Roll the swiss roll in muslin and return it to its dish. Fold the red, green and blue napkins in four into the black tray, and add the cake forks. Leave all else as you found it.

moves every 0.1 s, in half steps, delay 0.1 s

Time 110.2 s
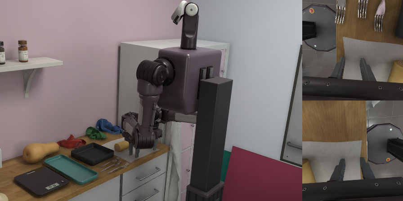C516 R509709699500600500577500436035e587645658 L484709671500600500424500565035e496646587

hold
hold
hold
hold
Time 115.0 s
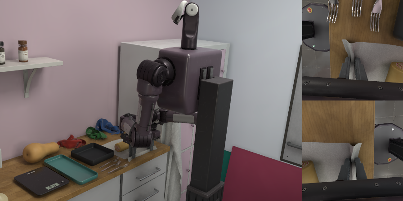C516 R507712701500600500577500436009e584646661 L482712673500600500424500565008e493646589

R497504502500502500497 L497504502500500500497
R497504502 L497504502
hold
R498504501
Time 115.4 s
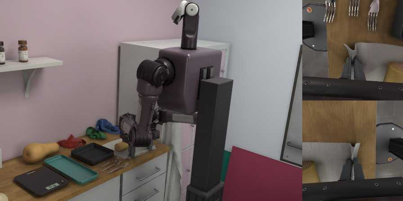C516 R506712702500600499576499435006e583646662 L481712674500600500424500565006e493645590

R500504500501500502497
R500504500501500502504 L499504498
R500504500500500500504
hold
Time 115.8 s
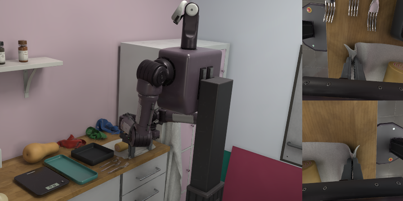C516 R506712702500600500576500435002e583646662 L481712674500600500424500565006e493645590

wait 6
L499504498
Le483498507
Le472494515
Le465492517
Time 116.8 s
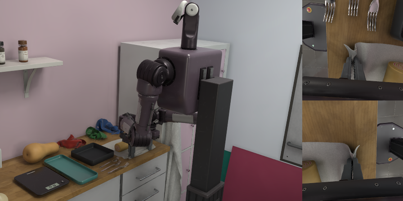C516 R506712702500600499576500435002e583646662 L481712674500600501424500565006e491645591

Le462490519
Le457488518
Le452484519
Le448480520
